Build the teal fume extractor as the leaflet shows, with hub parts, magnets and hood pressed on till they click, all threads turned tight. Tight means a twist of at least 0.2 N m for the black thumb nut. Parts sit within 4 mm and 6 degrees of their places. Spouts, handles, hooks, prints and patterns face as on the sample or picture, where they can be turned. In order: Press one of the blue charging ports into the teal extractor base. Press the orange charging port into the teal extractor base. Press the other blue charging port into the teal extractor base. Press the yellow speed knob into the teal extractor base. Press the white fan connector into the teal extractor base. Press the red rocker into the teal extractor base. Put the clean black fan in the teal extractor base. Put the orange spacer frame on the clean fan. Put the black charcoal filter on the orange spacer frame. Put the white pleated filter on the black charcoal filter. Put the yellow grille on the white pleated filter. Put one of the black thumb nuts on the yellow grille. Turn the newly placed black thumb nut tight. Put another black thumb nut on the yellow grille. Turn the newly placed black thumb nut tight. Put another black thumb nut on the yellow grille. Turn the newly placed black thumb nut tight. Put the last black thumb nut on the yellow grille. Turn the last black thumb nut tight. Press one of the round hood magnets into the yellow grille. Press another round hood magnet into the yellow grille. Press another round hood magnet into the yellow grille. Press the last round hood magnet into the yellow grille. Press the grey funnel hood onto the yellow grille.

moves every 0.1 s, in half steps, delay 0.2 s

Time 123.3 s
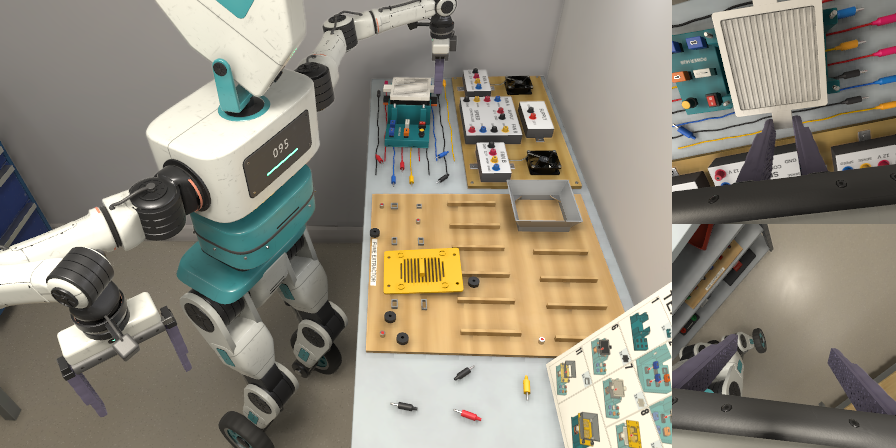C545 R413699358500600500416500446128e348661382 L565730624502600497514502599025e492671605

L498506501
L497504503502500501500
L497510503505500505500
L499516502508500506500
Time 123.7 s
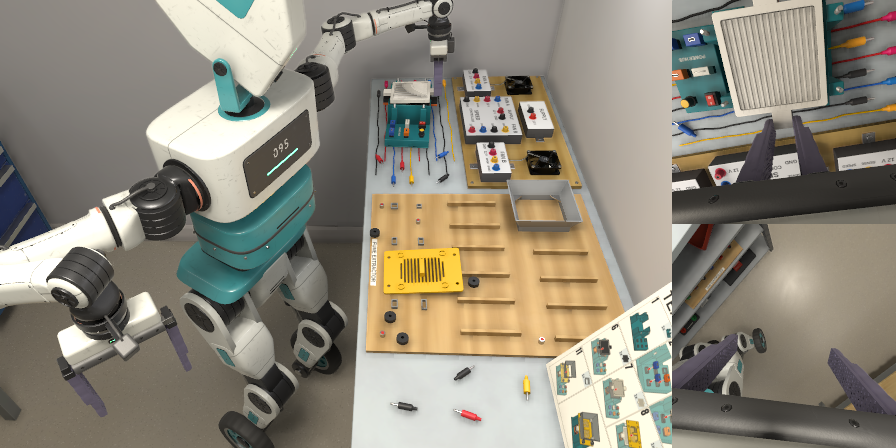C545 R413699358500600500416500446128e348661382 L565732624504600494514505599025e491672605

L502516499507500504500
L501514498503500503500
L499512498
L500510500
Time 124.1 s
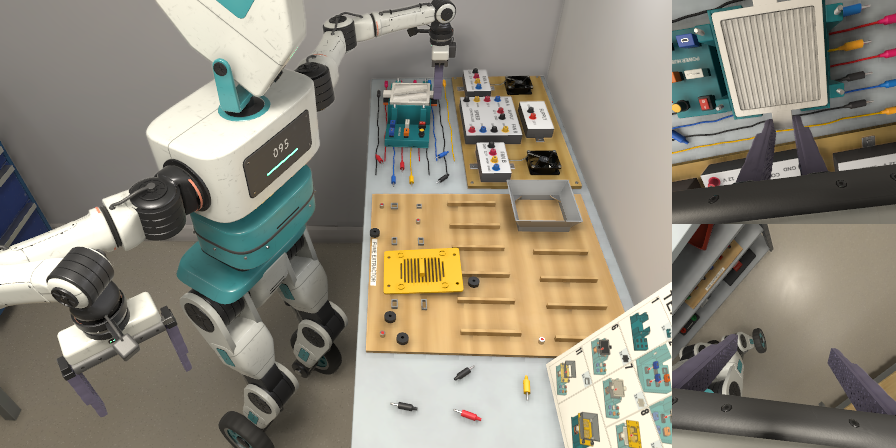C545 R413699358500600500416500446128e348661382 L565735625501600499513501599025e492672605

L500506500
hold
L500504500500500500500
hold
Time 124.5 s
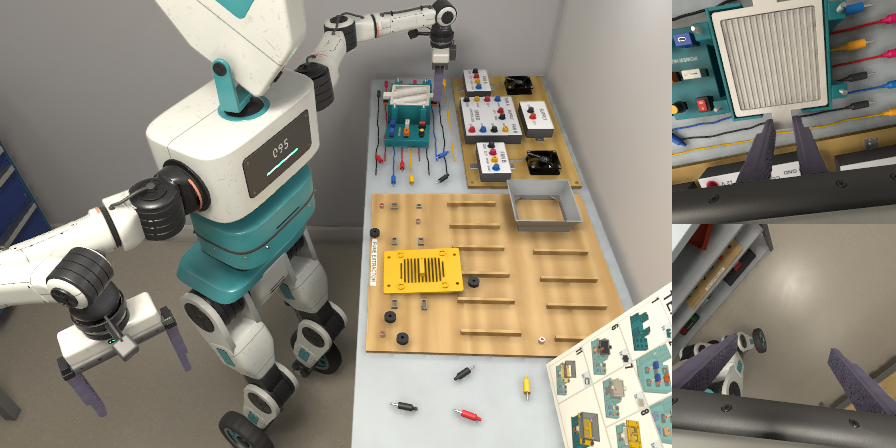C545 R413699358500600500416500446128e348661382 L565737625500600500514500599025e493672605

hold
L500502500500500500511
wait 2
L500502500
hold
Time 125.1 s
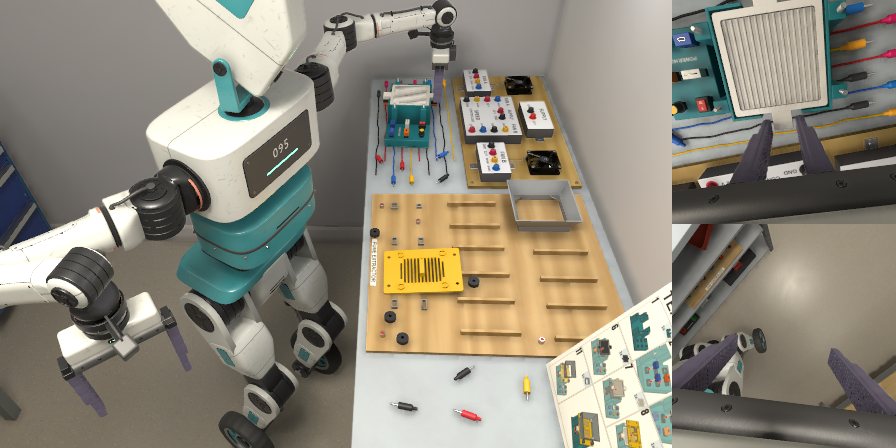C545 R413699358500600500416500446128e348661382 L565737625500600500514500599036e492672605

hold
L500488500
L499470498
L497448488500504500500
L496436470500508500500
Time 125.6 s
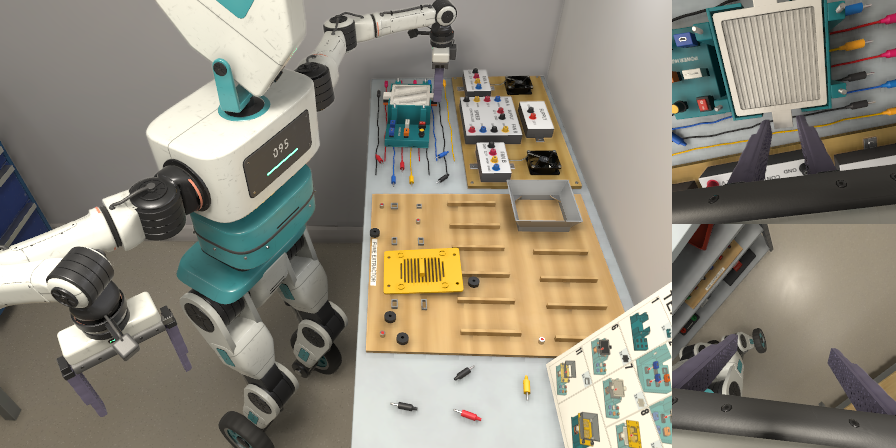C545 R413699358500600500416500446128e348661382 L565735624500600500514500599036e492672605

L489454439500516500500e484506502
L483480409500524500491
L481498395501526502500
L480506391501528502500
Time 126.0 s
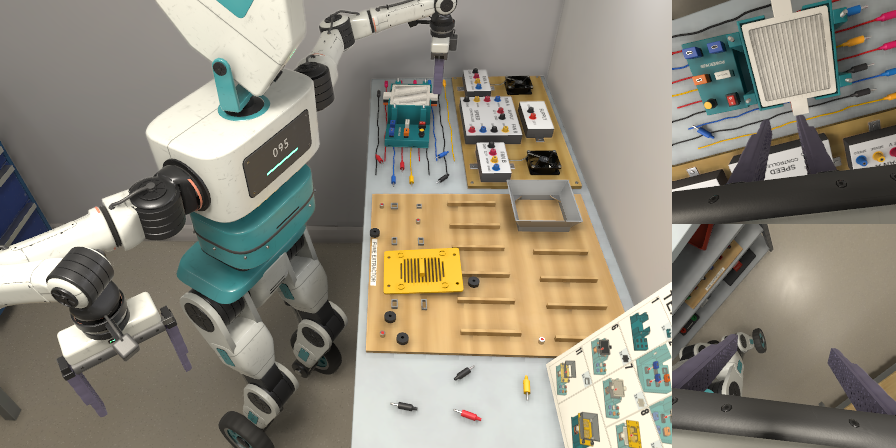C545 R413699358500600500416500446128e348661382 L563725615501600500523500597036e490671605

L480508389500528500500
L480508391500528500500e500506500
L480508391500528500500e510510497
Re500500500 L482508389498528501500
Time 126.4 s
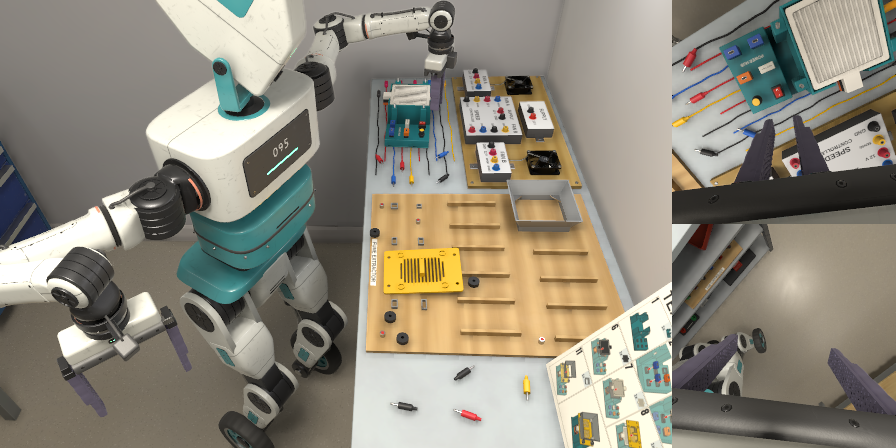C545 R413699358500600500416500446128e347660382 L559725592501600502542498591027e486672606

L482508391498528501500
L480510391500528500500
L480508389500528500500
L480508391498528501500
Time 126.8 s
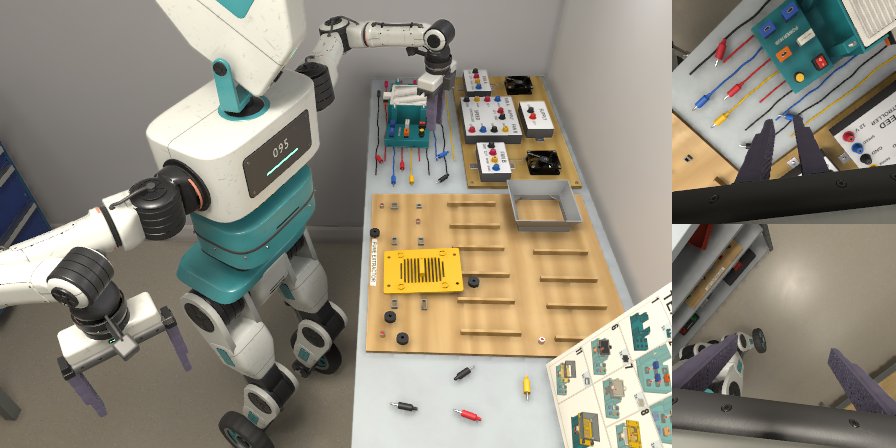C545 R413699358500600500416500446128e348661382 L555727568502600503560496580027e490673605

L482506391498528501500
L483506393500528500500
L480506391499528498500
L480508391498528499500
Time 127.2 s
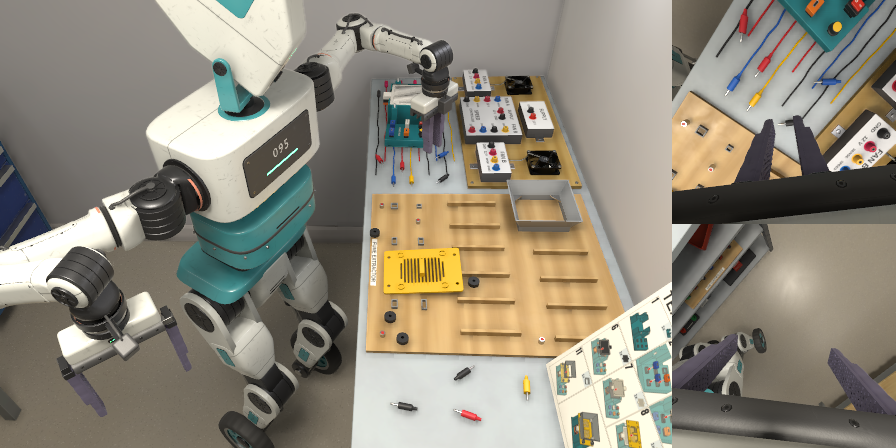C545 R413699358500600500416500446128e348661382 L551728544503600503576496565027e501670602

L481506393498528501500
L483506393500528500500
L483506393499528498500
L480506391499528498500e584486414
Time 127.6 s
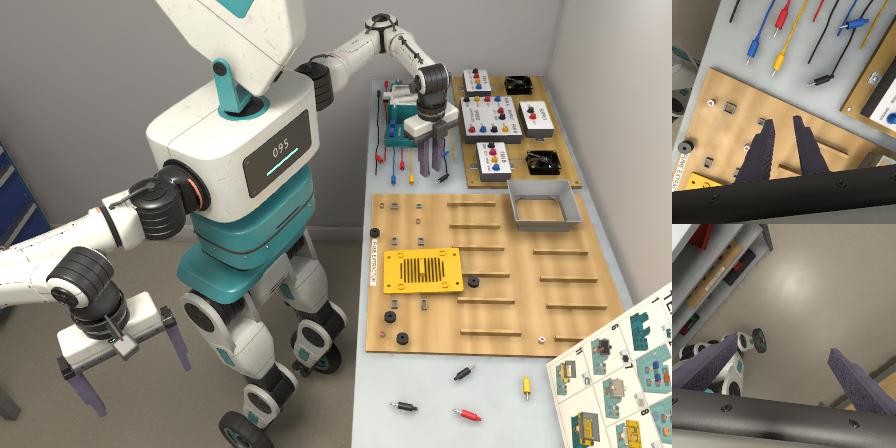C545 R413699358500600500416500446128e348661382 L546730521504600503588495548027e520667593

L481506393499528498500e578482408
L483506393499526498500e571486395
L482508391498528499500e559492392
L482506391498528499500e549496393
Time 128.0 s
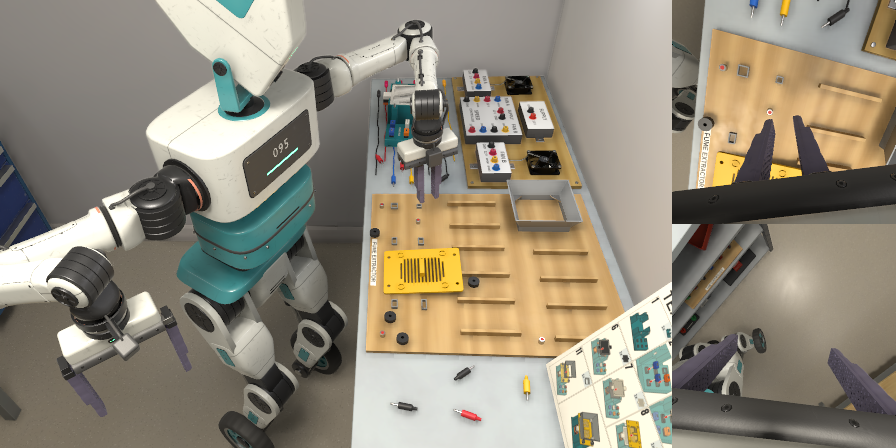C545 R413699358500600500416500446128e348661382 L542731497507600503596493528027e540664574

L483506393498528499500e538492388
L481508393499528498500e529498388
L483508401499526498500e519502395
Re500500500 L484510413498522501500e509506412
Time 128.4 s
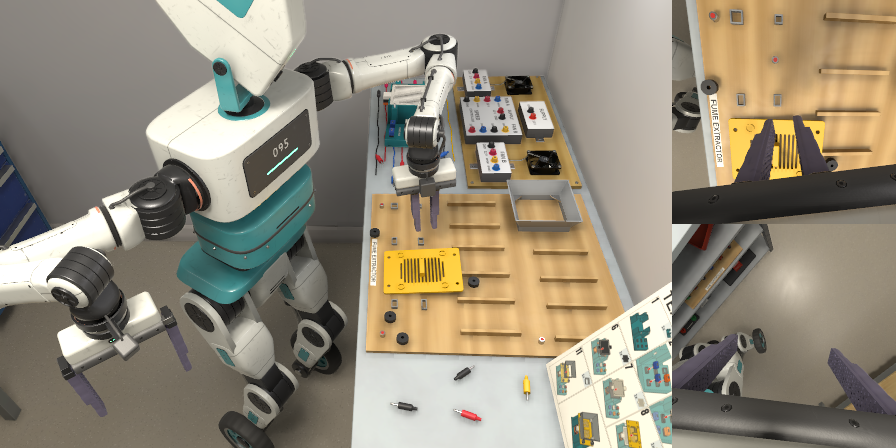C545 R413699358500600500416500446128e348661382 L538733474508600501599492508027e551663549

L490516442498514499500e503508443
L494520471498508499500e500510471
L499510488e500506492
Le500502500
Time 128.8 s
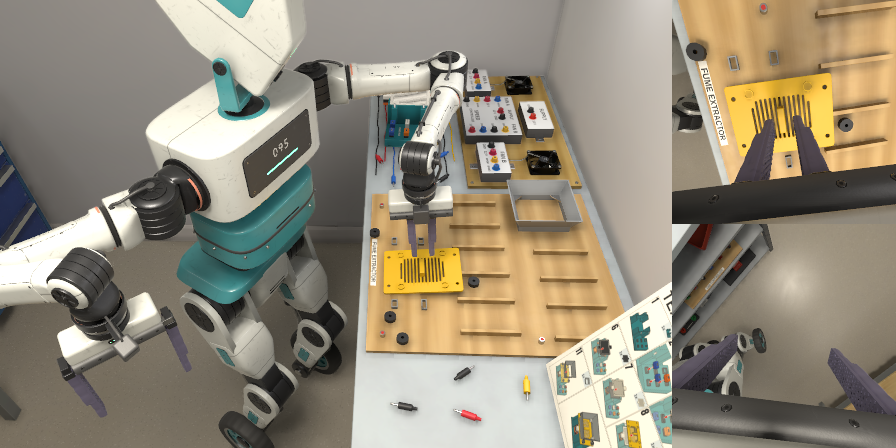C545 R413699358500600500416500446128e348661382 L535736458509600500599491494027e554664529

Re500502500
Le499496502
Re501508498
L500498500
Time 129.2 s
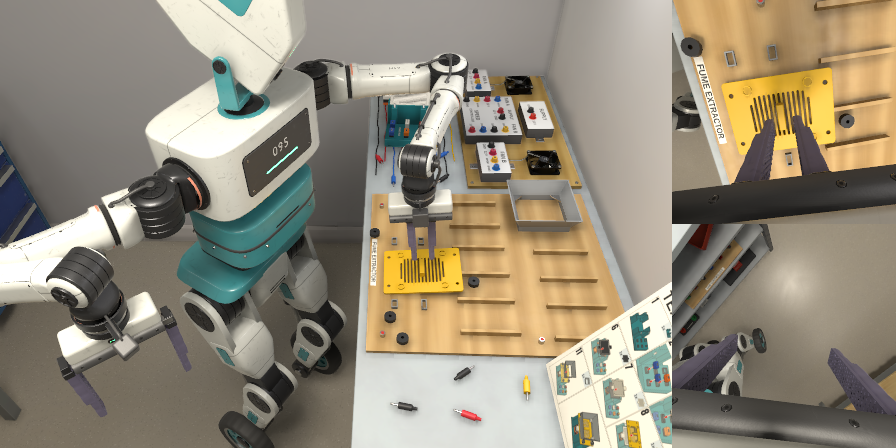C545 R412700358500600500416500446128e347660382 L535737457509600499599491493027e554665528

hold
hold
hold
L500512500
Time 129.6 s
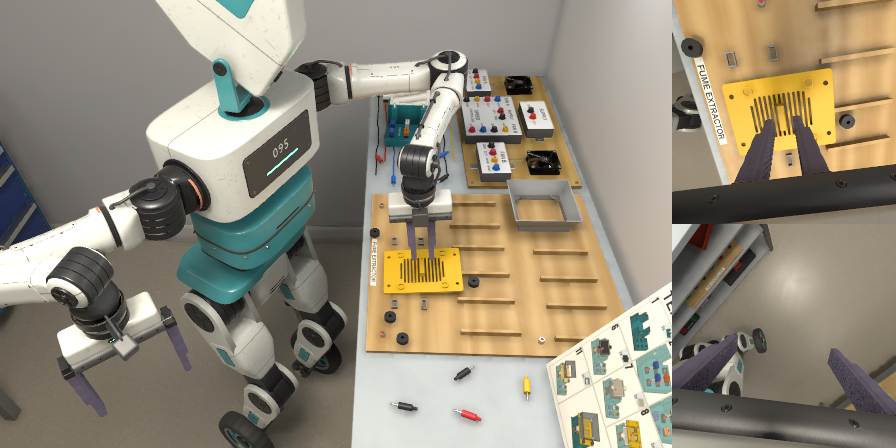C545 R413699358500600500416500446128e348661382 L535737457509600499599491493027e554663528

L500526500
L502538499
L502542499
L500536500
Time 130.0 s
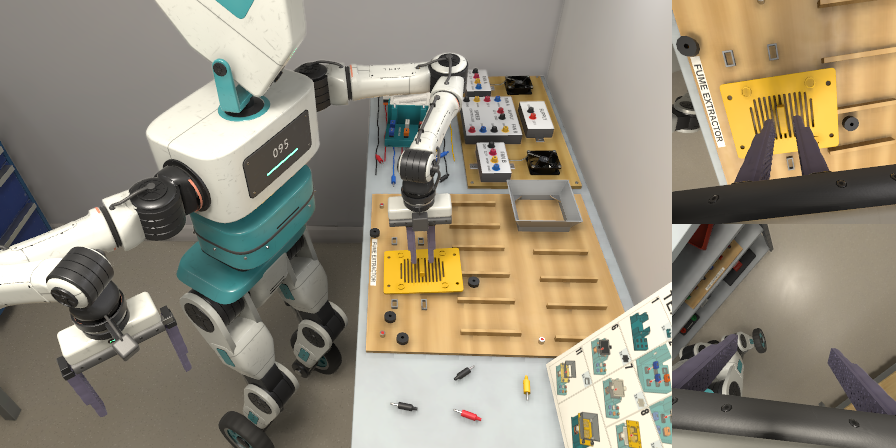C545 R413699358500600500416500446128e348661382 L535741457509600499599491493027e554665528

L500524500
L500512500
hold
hold
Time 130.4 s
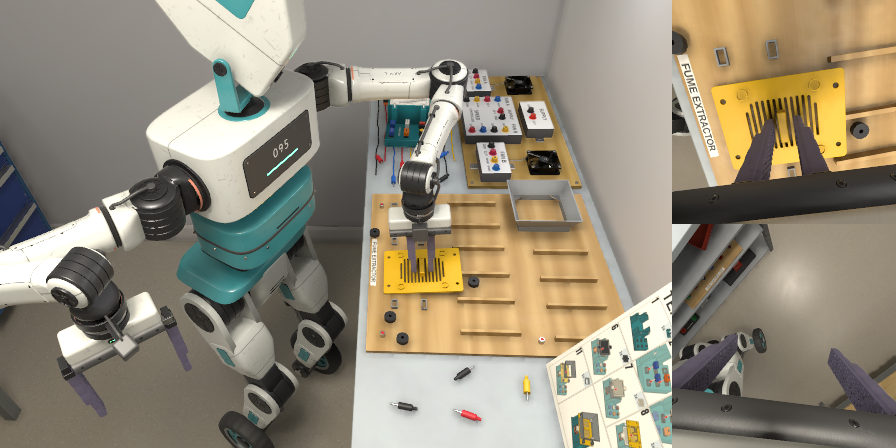C545 R413699358500600500416500446128e348661382 L536747457509600499599491493027e554668528

L500500500500500500473
hold
hold
hold
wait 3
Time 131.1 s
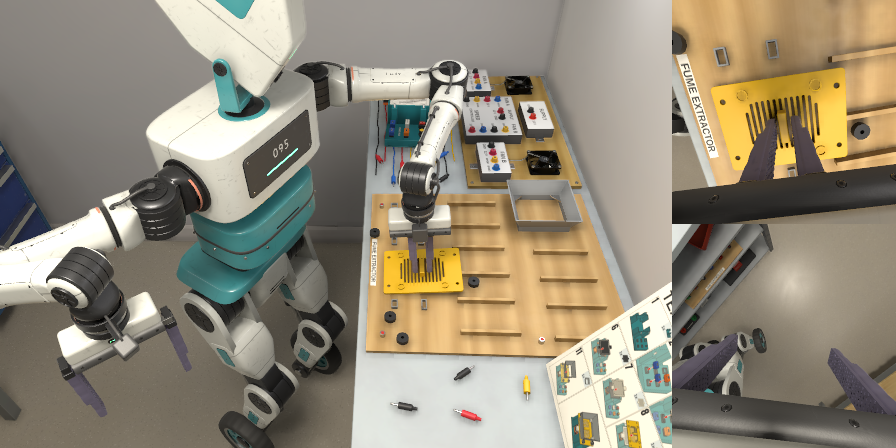C545 R413699358500600500416500446128e348661382 L536748457509600499599491493011e554669528

hold
L499486502
L499474513501494502500
L502468543501480502500
L504468576501466502500
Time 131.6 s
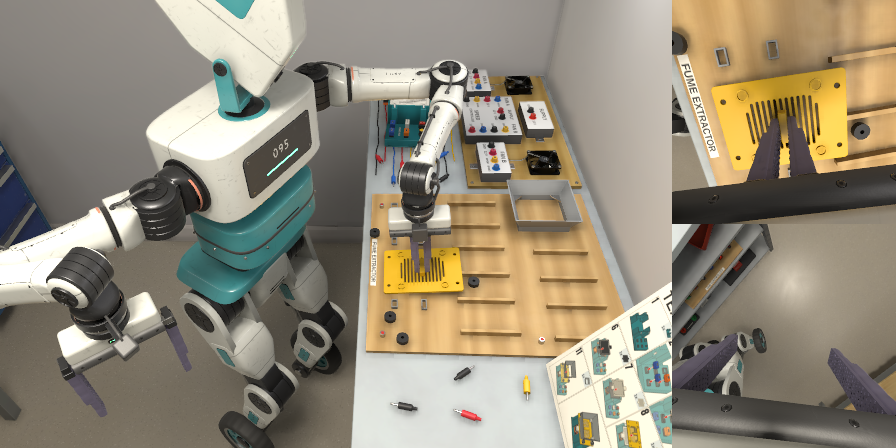C545 R413699358500600500416500446128e348661382 L535747457509600499599491493011e554668528

L506474598499456502500
L505482609501452504500
L504486613501452504500
L504484613501452504500
